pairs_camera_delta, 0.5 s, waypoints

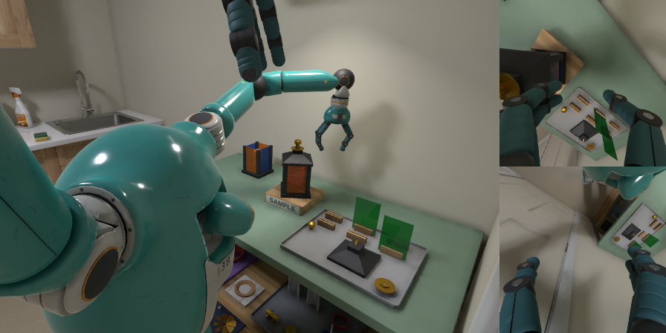R 11 -108 286, 25 91 33, 16 -38 91, 126, tips 0 -75 146, 12 74 147, -12 74 147. L 301 -74 1047, -5 92 39, 100 6 -3, 61, tips 0 39 145, 12 -39 146, -12 -39 147. Base. Camera 561, 0 -92 -38

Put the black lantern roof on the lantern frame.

R: position x=+1 y=+2 z=+0 rotation rx=+0.1 ry=-0.1 rz=+0.2 | L: position x=+20 y=+125 z=-156 rotation rx=-0.6 ry=+22.9 rz=+8.0 grip=+1 thumb thumb_x=+0 thumb_y=+0 thumb_z=+0 index index_x=+0 index_y=+0 index_z=+0 middle middle_x=+0 middle_y=+0 middle_z=-1 | base forward=+0 left=+0 turn_left=+0.0
